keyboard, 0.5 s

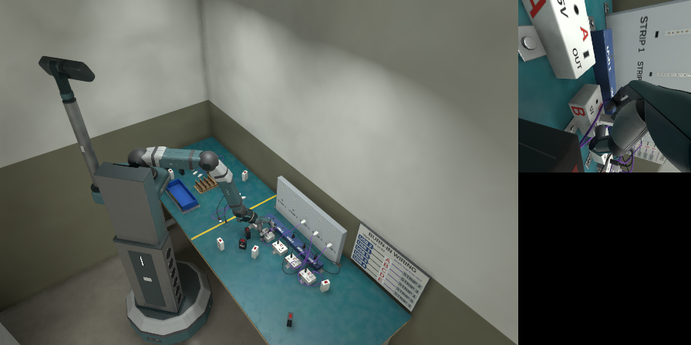R 80 1587 1328, 40 74 -54, 81 -1 59, 20, tips 17 24 106, 16 73 107, 6 44 75. Base. Camera 1617, 1 65 76, 100 -1 0

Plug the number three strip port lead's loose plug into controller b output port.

> a10 r18 w13 q1 x1 index 1 -3 0 middle 0 0 -1
